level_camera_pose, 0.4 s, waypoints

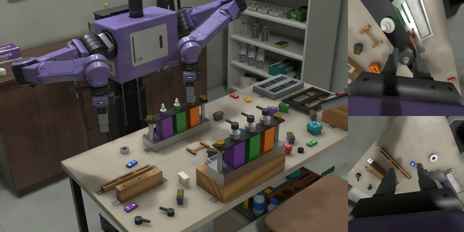R -275 725 1313, 0 100 0, -14 0 99, 50. L 32 765 1585, 0 100 0, 4 0 100, 34. Base. Camera 926, -2 47 88, 100 5 0
R431681578500600500486500599050 L508691646500600500504500600034 B500500500

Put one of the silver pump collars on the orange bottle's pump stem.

L508692646500600500542500591024
